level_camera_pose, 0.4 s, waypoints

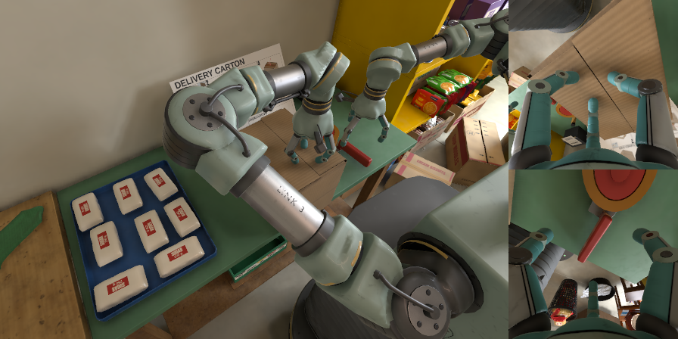R 328 615 644, 0 100 0, 80 0 60, 125, tips 0 -71 147, 61 35 147, -61 35 146. L 124 515 464, 0 100 0, -85 0 -52, 50, tips 0 33 147, 28 -16 146, -29 -16 146. Base. Camera 733, -1 78 63, 100 2 0
R582654411500600500580500560125t500500500i500500500m500500500 L531629366500600500415500448050t500500500i500500500m500500500 B500500500

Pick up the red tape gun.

R582660411500600500580500560100t500513500i490494500m511494500 L531630366500600500415500448051i500499501m499500500
